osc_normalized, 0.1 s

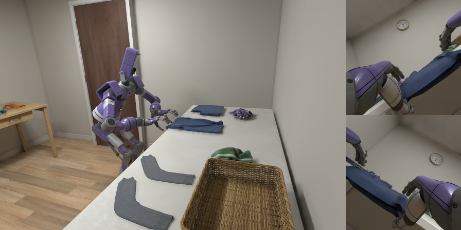R 530 -108 784, 78 12 -61, 60 9 79, 73, tips 15 3 124, 21 90 126, 4 91 125, -13 91 122. L 530 94 783, 79 -11 -61, -60 8 -80, 73, tips 15 -3 124, 21 -91 125, 4 -91 125, -13 -92 121. Base. Camera 1187 -1627 1393, -34 89 -30, 94 34 -5

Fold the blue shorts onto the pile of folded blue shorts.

[0.057, 0.001, -0.012, 0.002, -0.010, -0.005, -0.52, 0.000, 0.000, 0.000, 0.000, 0.000, 0.000, 0.000, 0.000, 0.000, 0.000, 0.000, 0.000, 0.057, -0.004, -0.010, -0.002, -0.009, 0.005, -0.52, 0.000, 0.000, 0.000, 0.000, 0.000, 0.000, 0.000, 0.000, 0.000, 0.000, 0.000, 0.000, 0.000, 0.000, 0.000]
